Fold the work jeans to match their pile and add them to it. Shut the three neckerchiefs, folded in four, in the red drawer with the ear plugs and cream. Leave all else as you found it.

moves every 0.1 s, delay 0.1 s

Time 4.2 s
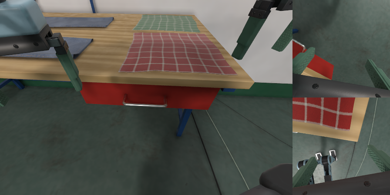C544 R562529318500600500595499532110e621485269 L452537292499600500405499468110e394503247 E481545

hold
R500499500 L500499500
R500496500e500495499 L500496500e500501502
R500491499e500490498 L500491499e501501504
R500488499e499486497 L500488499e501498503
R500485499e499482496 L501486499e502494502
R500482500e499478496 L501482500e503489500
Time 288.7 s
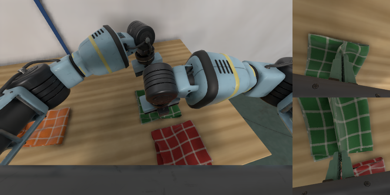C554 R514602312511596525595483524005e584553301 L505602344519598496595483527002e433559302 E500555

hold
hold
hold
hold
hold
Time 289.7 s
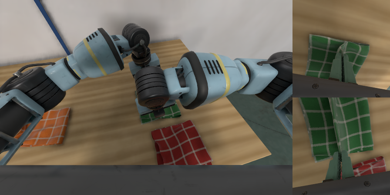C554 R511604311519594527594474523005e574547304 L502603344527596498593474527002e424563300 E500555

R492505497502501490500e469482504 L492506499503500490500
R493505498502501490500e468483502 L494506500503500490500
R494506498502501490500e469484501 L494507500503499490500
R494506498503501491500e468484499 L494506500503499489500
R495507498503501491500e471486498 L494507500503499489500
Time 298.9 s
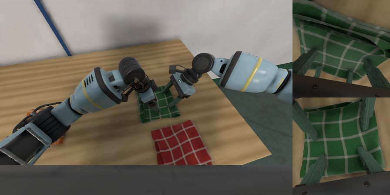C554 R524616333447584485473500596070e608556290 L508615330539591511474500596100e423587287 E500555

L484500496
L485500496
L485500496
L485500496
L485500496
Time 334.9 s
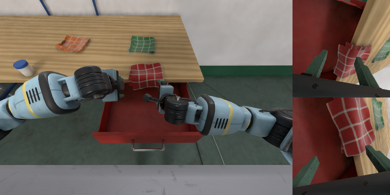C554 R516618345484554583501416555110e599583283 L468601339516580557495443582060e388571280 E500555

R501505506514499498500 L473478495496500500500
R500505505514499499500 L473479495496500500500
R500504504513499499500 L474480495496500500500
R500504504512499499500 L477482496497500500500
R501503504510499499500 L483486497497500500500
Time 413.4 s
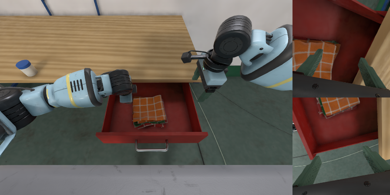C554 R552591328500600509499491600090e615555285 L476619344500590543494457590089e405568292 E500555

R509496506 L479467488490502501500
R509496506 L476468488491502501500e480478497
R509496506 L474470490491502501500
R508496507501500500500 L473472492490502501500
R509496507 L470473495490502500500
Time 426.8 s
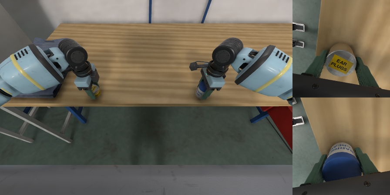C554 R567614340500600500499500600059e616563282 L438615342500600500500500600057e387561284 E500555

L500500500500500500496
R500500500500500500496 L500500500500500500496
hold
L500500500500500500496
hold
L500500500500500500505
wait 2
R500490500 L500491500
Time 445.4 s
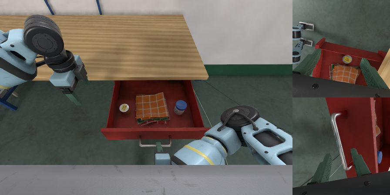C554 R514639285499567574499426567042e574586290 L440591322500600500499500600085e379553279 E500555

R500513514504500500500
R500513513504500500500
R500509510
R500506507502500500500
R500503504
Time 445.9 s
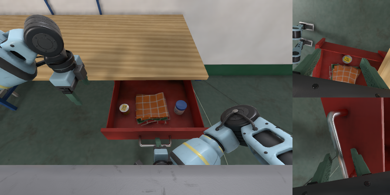C554 R514645292500562578499422562042e574587289 L440591322500600500499500600085e379553279 E500555

hold
hold
R500500500500500501495
hold
R500500500500500500495
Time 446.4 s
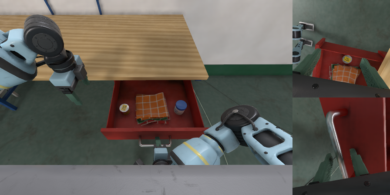C554 R514645292499561579500421561037e575587289 L440591322500600500499500600085e379553279 E500555

hold
R500500500500500500495
R500500500
R500500500500500500495
hold
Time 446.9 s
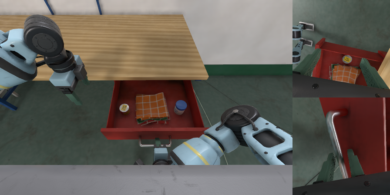C554 R514645292499561579500421561023e574587289 L440591322500600500499500600085e379553279 E500555

R500500500500500500495
hold
R500500500500500500495
hold
R500500500500500500496
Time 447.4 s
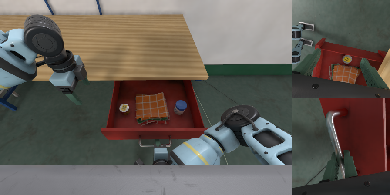C554 R514645292499561579500421561013e574587289 L440591322500600500499500600085e379553279 E500555

hold
R500500500500500500496
hold
hold
R500500505
R500500510
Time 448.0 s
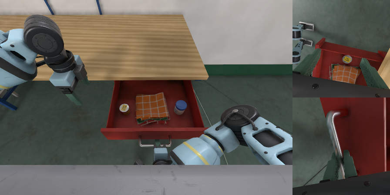C554 R514645292499561579498421561012e574587289 L440591322500600500499500600085e379553279 E500555

R500500517500501501500e503492505
R500500521e503490506
R500500522
R499500522
R499500522
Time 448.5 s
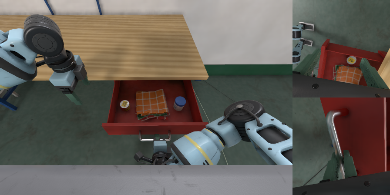C554 R514645300499562579498421562012e577582292 L440591322500600500499500600085e379553279 E500555

R499500522
R499500522
R499500522e502492504
R499500521e501492504
R499501521e501493503
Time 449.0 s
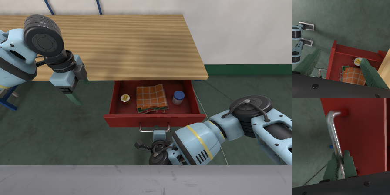C554 R514645311499562579499421562012e578578294 L440591322500600500499500600085e379553279 E500555

R499501522
R499501522
R499501522
R499501522
R499501522
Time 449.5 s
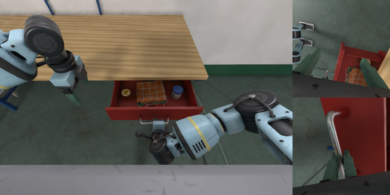C554 R514645321499562579499421562012e579575295 L440591322500600500499500600085e379553279 E500555

R499501521
R499501514e498496503
hold
R499501502
hold
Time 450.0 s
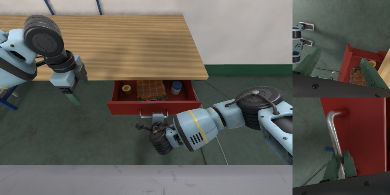C554 R514645327499562579499421562012e579573296 L440591322500600500499500600085e379553279 E500555

R499501503
R499501507
R499501512
R499501518501501501500
R498501521
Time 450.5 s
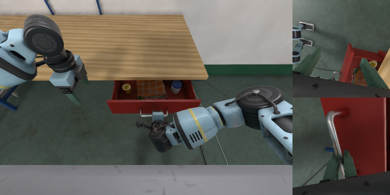C554 R514645331499561579499421561012e579572297 L440590322500600500499500600085e379553279 E500555

R498501522
R498501522501501501500
R498501522e495496502
R498501522501501501500e494496503
R498501522
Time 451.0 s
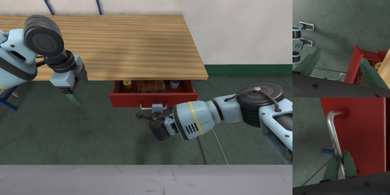C554 R514645342499560580499420560012e578570298 L440591322500600500499500600085e379553279 E500555

R498501522501501501500
R498501522
R498501521501501501500
R498501521
R498501521501501501500
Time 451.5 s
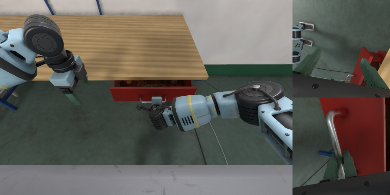C554 R514645353499560580499420560012e577570298 L440590322500600500499500600085e379553279 E500555

R498501521e491498502
R497501522502500501500
R497501522
R497501520
R497502518
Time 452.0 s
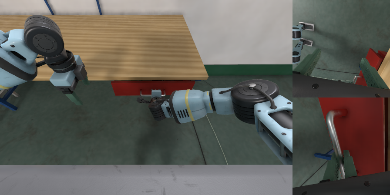C554 R514645364499558581499419558012e573569299 L440591322500600500499500600085e379553279 E500555

R497501515501501501500
R497502511
R497502509
R497502508
R497502507
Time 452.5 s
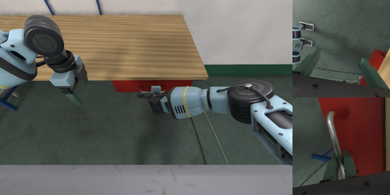C554 R514645370499557582499418557012e571569299 L440591322500600500499500600085e379553279 E500555

R497502506
R497502504
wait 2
R498502505
R499502506
R499502507
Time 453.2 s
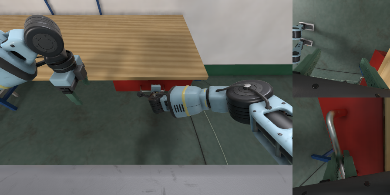C554 R514645371500557582499418557012e571570299 L440591322500600500499500600085e379553280 E500555

hold
hold
R500501504500500501528
R500500501e500497501
R500500499
R500499498
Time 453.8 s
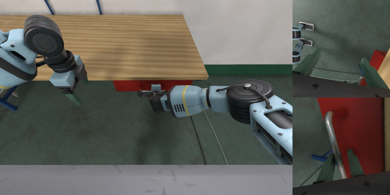C554 R514645371499558582499418558040e571569299 L440591322500600500499500600085e379553279 E500555

hold
hold
hold
R500494490
R501487481
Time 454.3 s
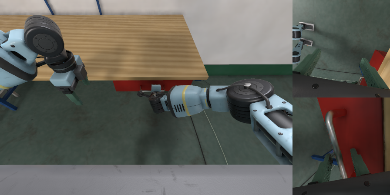C554 R514644369499558582499418558040e572568299 L440591322500600500499500600085e379553279 E500555

R501485478
R501486478
R500486478e509491502
R500486481
R500492488
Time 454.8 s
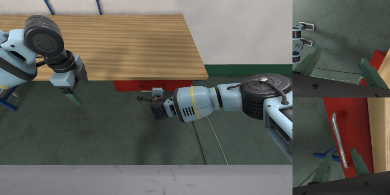C554 R514636357499558582499418558040e578563300 L440591322500600500499500600085e379553279 E500555

hold
hold
hold
hold
hold
R505495492498500500540
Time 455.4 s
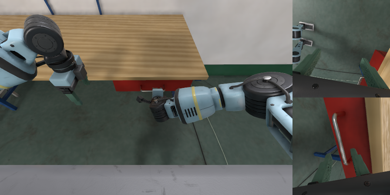C554 R514635356499558582500418558040e579563300 L440591322500600500499500600085e379553279 E500555

R512490483495500500540
R518484477492500500540
R522481473490500499535e529477497
R524477472488500499500e529472496
R526476472488500500500e530472493
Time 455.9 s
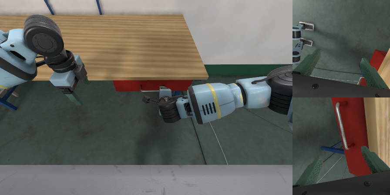C554 R524626344499570572499428570090e592553299 L440591322500600500499500600085e379553279 E500555

R526476474488500500500
R528475476486500499500
R528474478485500499500
R528473479484500500500
R529472481483500500500
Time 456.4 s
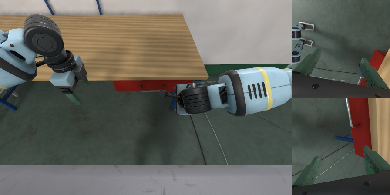C554 R538612330499586552499448586090e610538291 L440591322500600500499500600085e379553279 E500555

R529472483483500499500
R525476486485500499500
R521480490488500499500
R516484494491500500500
R511489496494500500500
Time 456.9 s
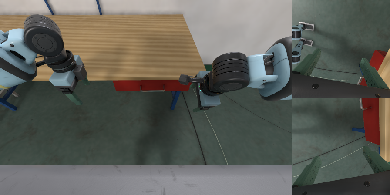C554 R551599323499596529499471596090e621529281 L440591322500600500499500600085e379553279 E500555

R505495498
R502498500499501500500
hold
hold
E502499
E517488
